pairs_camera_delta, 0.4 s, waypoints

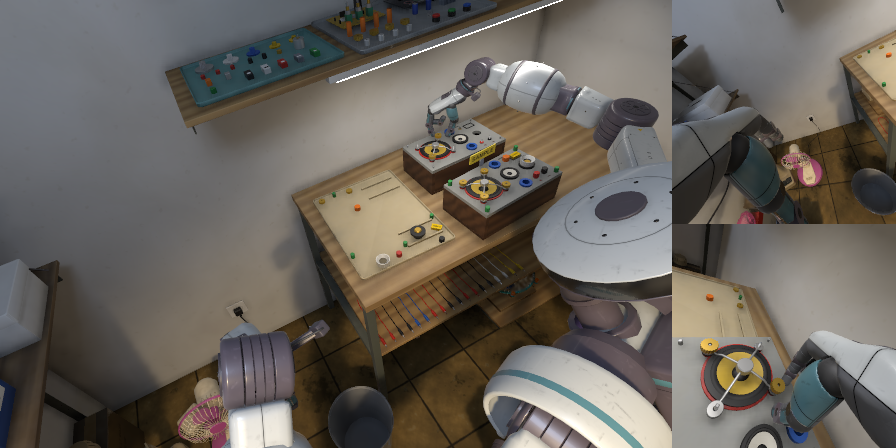R 394 -344 1429, 15 71 69, -93 -13 34, 17, tips 21 32 153, 23 85 155, 9 54 93. L -127 271 695, 16 71 69, 69 43 -59, 119, tips 21 14 152, 30 -130 154, 6 -130 154. Base. Camera 944, -16 -71 -69

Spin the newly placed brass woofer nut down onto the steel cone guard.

R: position x=-22 y=+20 z=-15 rotation rx=+0.0 ry=+0.2 rz=-0.1 grip=-1 thumb thumb_x=+1 thumb_y=+0 thumb_z=+0 index index_x=+0 index_y=-2 index_z=+0 middle middle_x=+0 middle_y=+0 middle_z=+0 | L: position x=+0 y=+0 z=+0 | base forward=+0 left=+0 turn_left=-0.1
